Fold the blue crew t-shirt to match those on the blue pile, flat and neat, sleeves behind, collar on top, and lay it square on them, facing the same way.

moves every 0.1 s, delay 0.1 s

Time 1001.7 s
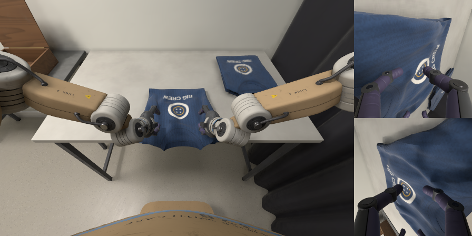C553 R525624341480569569499571429035t500474646i500526647e586542302 L480624341522569569501429570036t500526646i500474646e417543302 E500553

R500509503 L500510503
R500509503 L500509503
R500506501 L500506501
R500503499 L500503499
R500502499e496499501 L500502498
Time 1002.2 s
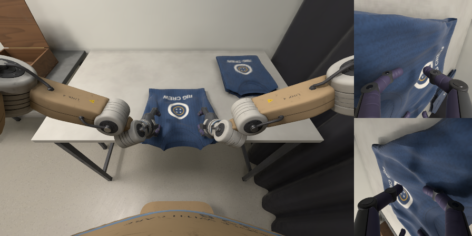C553 R525629342480569569499571429035t500474646i500526647e586544301 L480629343522569569501429570036t500526646i500474646e417546302 E500553

R500503499 L500502499e504499501
R500502499 L500502499
R500501499 L500502499
R500501499
Li500500501
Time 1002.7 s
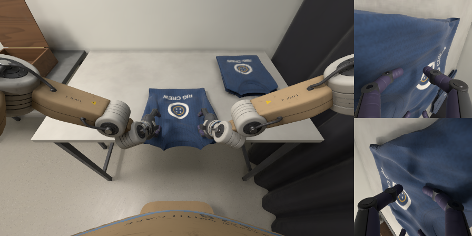C553 R525630343480569569499571429035t500474646i500525647e585544302 L480631343522569569501429570035t500526646i500475646e418545302 E500553

Ri500501500
hold
Li500498501
hold
Ri500502500
R499500498 L500500499i500498500
L500501498500500500500
R500500495 L500500496i500497500
R500500492 L500500493
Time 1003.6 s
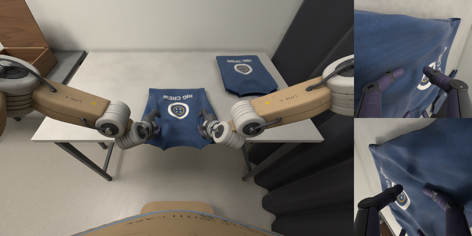C553 R525631342480569569499571429034t500474646i500524646e585545302 L480631342522569569501429571033t500526646i500477646e418546302 E500553

R500499491i500503501 L500500491i500495501
R500499492 L500499491
R499499492i500504501 L500499491i500494501
R499499492i500504501 L500500491i500494501
R500499492i500505501 L500500490i500494501
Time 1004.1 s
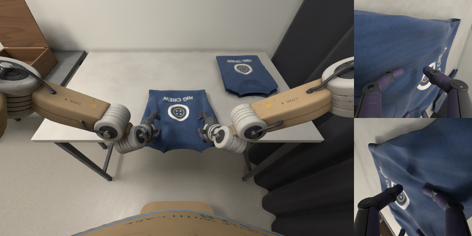C553 R525631338480569569499571429034t500474646i500524646e585546301 L480631339522569569501429570033t500526646i500476646e418547302 E500553

R500499491 L500499491i500493501
R500499491i500505501 L500499491
R500499492i500506501 L500500491i500493501
R500499492 L500500491
R500499492 L500500491i500493501
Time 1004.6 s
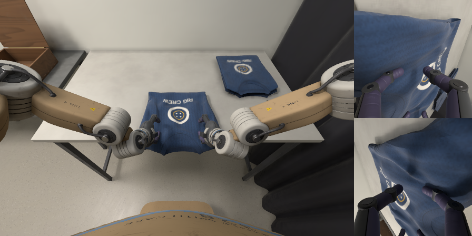C553 R525631335480569569499571429034t500474646i500524646e585547301 L480631335522569569501429570034t500526646i500476646e418548302 E500553

R500499495
Ri500506501
Li500492501
hold
hold
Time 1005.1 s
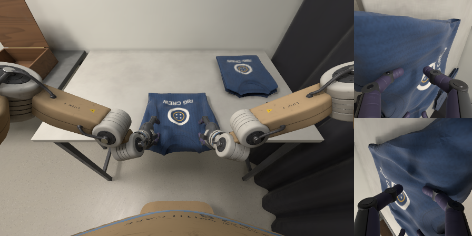C553 R525631333480569569499571429035t500474646i500525646e586548301 L480631334522569569501429570034t500526646i500475646e418549302 E500553

Li500492502
Ri500506501
Ri500507501
hold
Li500492501
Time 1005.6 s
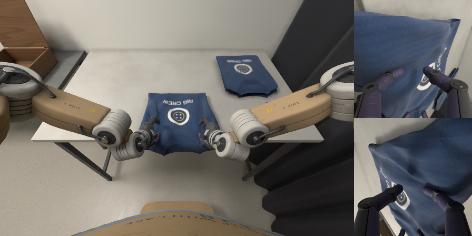C553 R525631333480569569499571429035t500474646i500525646e586548301 L480631334522569569501429570035t500526646i500475647e418549302 E500553

hold
Li500491501
hold
hold
hold
Li500491502
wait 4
Ri500507502
Li500491501
R499498498 L501498497
R499493498501500500500i500507501 L501493496501500500500
R500487497502500500500 L500488496502500500500
R500482497503500500500 L500483497503500500500
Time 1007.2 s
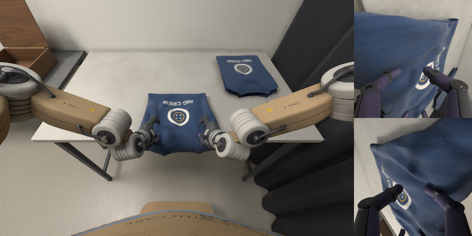C553 R525630333480569570499571430037t500474646i500527648e586548301 L480630333522569569501429570038t500526646i500471647e417549302 E500553

R499480497503500500500i500499500 L500481497503500500500i500499500
R499482497503500500500i500495499 L501482497502500500500i500506499
R500485498 L501485497502500500500i500507499
Ri500496499 L500491498i500506499
hold
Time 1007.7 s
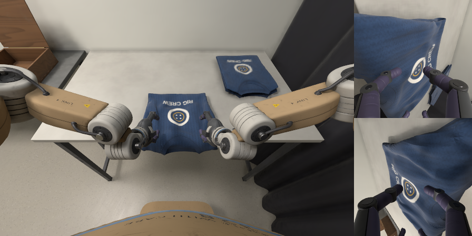C553 R525621332479566572499574433037t500474646i500528647e587549301 L480622332522566572501426567039t500526646i500471647e416550301 E500553

R499498498
hold
R499498498501500500500
hold
hold
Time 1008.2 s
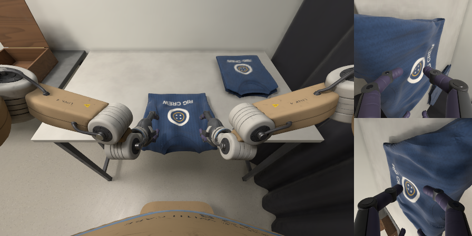C553 R525621332479565573499574433036t500474646i500526647e587549300 L480621333522566572501426567036t500526646i500474647e417550301 E500553

hold
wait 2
B493500500
B480500499
B465499499
B453498499
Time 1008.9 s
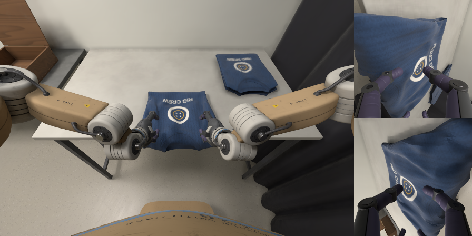C554 R525621331479566573499574433036t500474646i500526647e587549299 L480621332522566572501426567036t500526646i500474647e417550299 E500553

B447498498
B445499498
B449499498
B459499499
B474499499
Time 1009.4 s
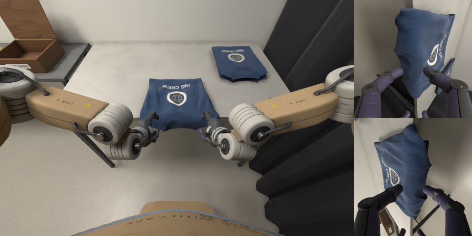C553 R525621333479565573499575433036t500474646i500526647e587549304 L480621333522565572501426567036t500526646i500474647e417550305 E500553

hold
hold
hold
R500498498
hold
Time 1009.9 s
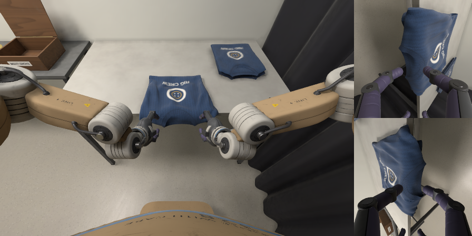C553 R525621332479565573499574433036t500474646i500526647e587549300 L480621333522566572501426567036t500526646i500474647e417549301 E500553

hold
hold
hold
hold
hold
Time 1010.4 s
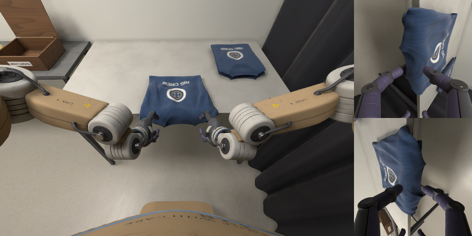C553 R525621332479565573499574433036t500474646i500526647e587549300 L480621333522566572501426567036t500526646i500474647e417550301 E500553

hold
L501498498e492512496
Le481531488
Le475541481
Le477541477
Le482535477
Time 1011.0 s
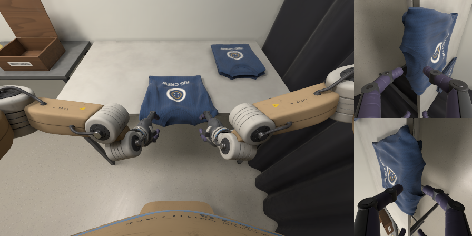C553 R525621332479565573499574433036t500474646i500526647e587549300 L480621333522566572501426567036t500526646i500474647e410561297 E500553

Le484531477
Le487526478
Le489522479
Le491517482
Le492513484
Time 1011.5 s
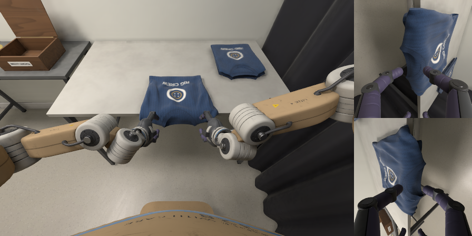C553 R525621332479565573499574433036t500474646i500526647e587549301 L480622333521566572501426568036t500526646i500474647e403579283 E500553

Le494511486
Le496509488
Le498509489
Le500508490
L500497500e502509491
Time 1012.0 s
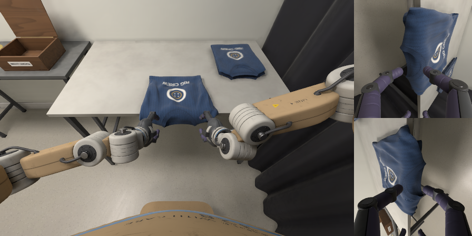C553 R525621332479565573499574433036t500474646i500526647e587549301 L480621332522566572501426568036t500526646i500474647e402587274 E500553

Le505510492
Le508511491
Re507508496 Le508508493
R499498498e518526489
Re523538482
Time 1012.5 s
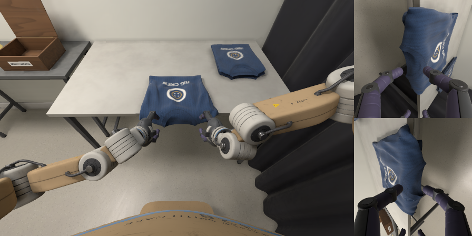C553 R525621332479565573499574433036t500474646i500526647e588550300 L480621332522566572501426568036t500526646i500474647e405593269 E500553

Re523539478
Re519535477 L500499499
Re517532476
Re514527477
R499496498e511523478
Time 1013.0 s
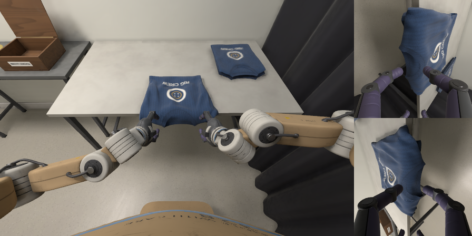C553 R525622332480566572499574433036t500474646i500526647e598571288 L480621333522566572501426567036t500526646i500474647e404592269 E500553

Re509518481
Re507515483
Re505513485
Re503511487
Re501511488
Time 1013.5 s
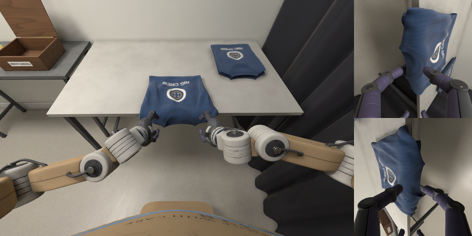C553 R525621332480566572499574433036t500474646i500526647e602583276 L480621333522566572501426567036t500526646i500474647e404592269 E500553

Re498510489
Re496511489
Re493511489
Re491513489
R496500500502500501500t500489500i500511500e492505500 L503500498502501500500t500511500i500489500
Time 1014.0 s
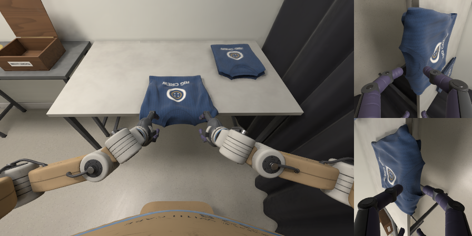C553 R524621332479566572499574433036t500474646i500526647e600590269 L480621333522566572501426567036t500526646i500474647e404592269 E500553

R494504500506499501500t500478500i500522500e496491517 L506504498505501499500t500523500i500477500
R495509500509499500500t500468500i500532500e498479530 L504509499508501499500t500532500i500468500
R498511504511499500500t500464500i500537500e494478530 L502512501510501499500t500536500i500463500
R496513502511498501500i500528499e487492516 L502514500511502500500t500526499i500472499
R494514500512498501500t500489500 L504514500512502500500t500512499
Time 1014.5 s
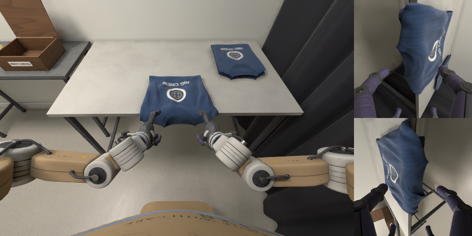C553 R522624333477557579500581441103t500439647i500558648e597585277 L481624334524557578501419559104t500561647i500441648e405583281 E500553

R492514500513498501500t500495499 L505514500513502499500t500504499e517515493
R491515501514498501500e484518487 L506514500514502499500i500499500e514521484
R491516501515498501500t500499499 L506516501515502499500t500501500e513523480
R492516501514498501500 L505515502515502499500e513522478
R491516501514497501500 L505516501514502499500e513522476
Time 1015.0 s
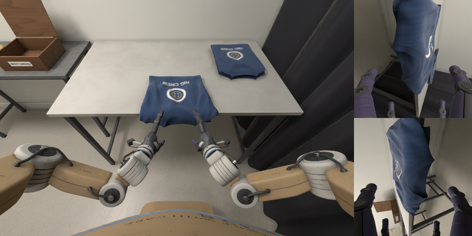C553 R519631335473538588501592460126t500425646i500574647e589591274 L484631335528539588502408540126t500575646i500425646e413589278 E500553

R491515502514497501500 L506516500513502499500e516519477
R492514502513497501500e479517481 L505516501513502499500
R493513501512498501500e479516479 L505514501512502499500
R494513501510498501500e476513482 L505512501511502499500
R494511501509498500500 L504510501509502499500
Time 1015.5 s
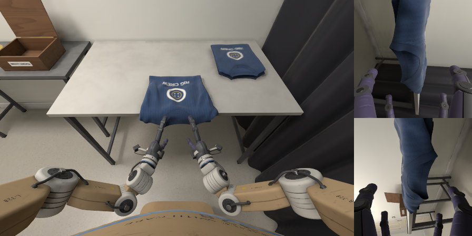C553 R514639337468515594500599485126t500426646i500574647e578599266 L487639337532515594501401516126t500575646i500426647e423599267 E500553

R496508500507499500500 L503508500507501499500
hold
hold
R500499500
hold
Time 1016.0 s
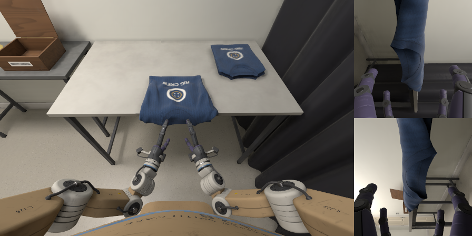C553 R512643337466503594500600497126t500426646i500574647e569602261 L489643337534503594500400503126t500575646i500426647e431602261 E500553

hold
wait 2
R501499500 L500499500
hold
L500499500
hold
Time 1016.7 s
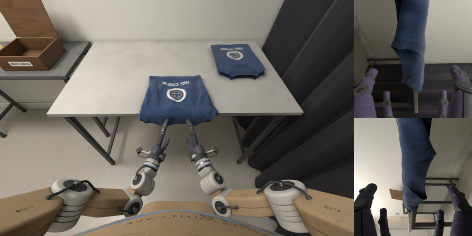C553 R512644337466503594500600496126t500426646i500574647e569602261 L489644337534503594500400504126t500575646i500426647e431602261 E500553

hold
L500498499
Le498502496
Le496504491
Le496505487
Le496505486
Le497505486
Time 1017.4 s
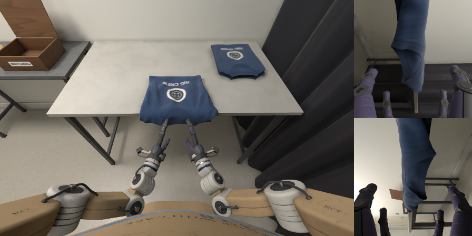C553 R512644337466503594500600496126t500426646i500574647e569602261 L489644338534504594500400504126t500575646i500426647e430603258 E500553

Le498505485
Le499505485
R501498503 L501498504
R502498511 L501498511
R503498518 L501498518
